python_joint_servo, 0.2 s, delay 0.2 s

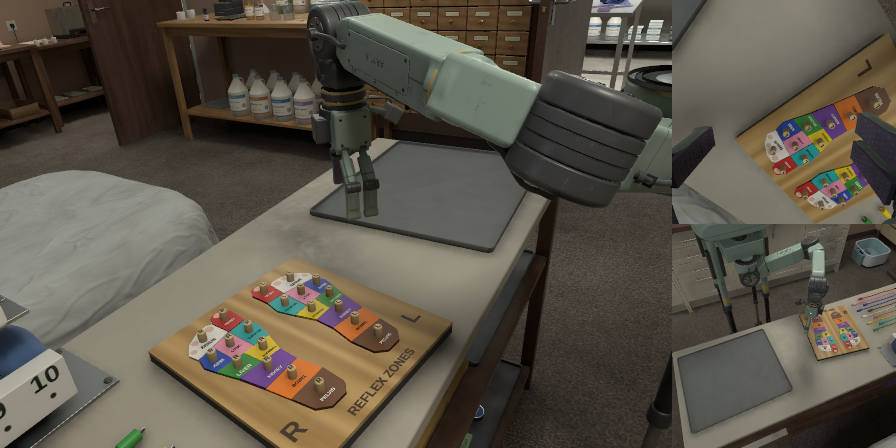R joints -78 108 75 109 68 98 104, 639 150 165, 0 0 -100, -66 75 0, 120. Torso joints 570. Base. Camera 313 778 503, 43 -77 -47, -89 -46 -7
arm.servo_j([-1.367, 1.889, 1.305, 1.903, 1.183, 1.705, 1.815])
arm.gripper.move(0.120)
torso.move(0.570)
base.move(0.000, 0.000, 0.000)

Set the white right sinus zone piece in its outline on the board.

finish()
